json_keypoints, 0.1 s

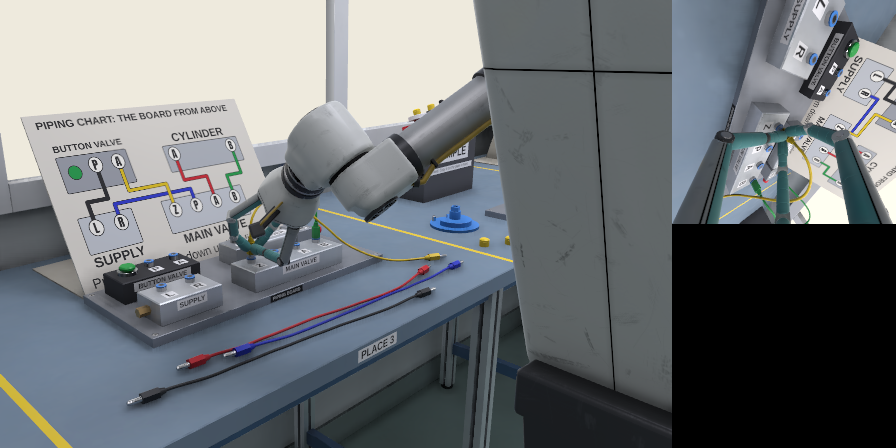R 685 -239 876, 74 -12 -66, 66 -5 75, 1, tips 0 -2 194, 9 3 197, -8 3 197. Base. Camera -70 268 1187, 71 -64 -29, -67 -75 1
{"arm": {"points": [596.3, -225.0, 955.6, 678.1, -238.3, 868.2, 691.7, -239.4, 883.6], "thumb": [0.0, -1.7, 193.8], "index": [9.1, 2.9, 196.8], "middle": [-8.5, 2.6, 197.1]}, "base": [0.0, 0.0, 0.000]}

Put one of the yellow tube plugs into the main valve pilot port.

{"arm": {"points": [601.8, -226.4, 963.8, 677.4, -239.1, 871.0, 691.7, -240.5, 885.0], "thumb": [0.0, -11.7, 197.8], "index": [8.1, 4.9, 196.8], "middle": [-7.5, 4.6, 197.1]}, "base": [0.1, -0.1, 0.000]}
